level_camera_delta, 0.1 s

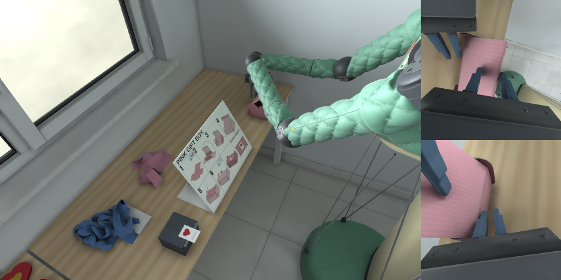R 160 986 1341, -12 77 -63, -98 0 19, 14. L 220 915 1276, 35 93 10, 84 -26 -48, 38. Base. Camera 1802, -7 70 71, 100 10 0

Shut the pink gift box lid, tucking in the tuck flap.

R505504495500500500500 L506507497507500511499 B500500500
